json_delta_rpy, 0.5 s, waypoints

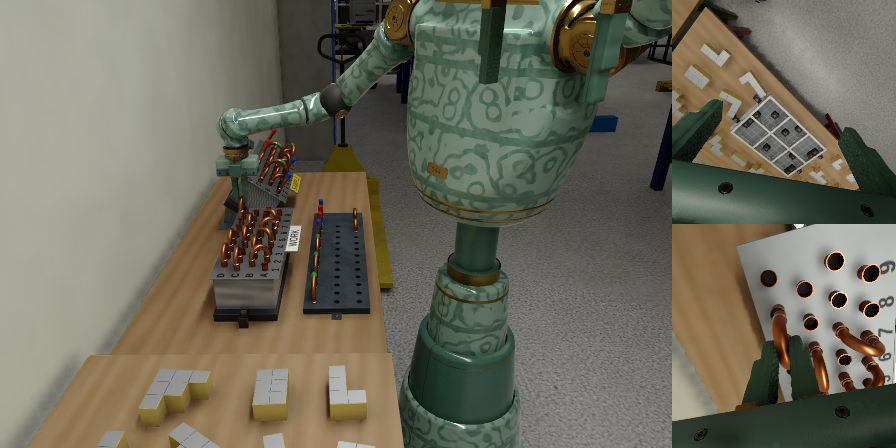R 372 -540 174, 0 0 -100, -84 55 0, 12. L 415 413 636, 0 0 -100, -1 100 0, 110. Base. Camera 848 739 727, -47 -77 -43, -85 53 -2

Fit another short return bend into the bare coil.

{"right": {"position": {"x": 2.9, "y": 0.7, "z": -2.4}, "rotation": {"roll": -0.2, "pitch": -0.3, "yaw": 0.1}, "grip": 0.00}, "left": {"position": {"x": -0.6, "y": -0.1, "z": 0.2}}}
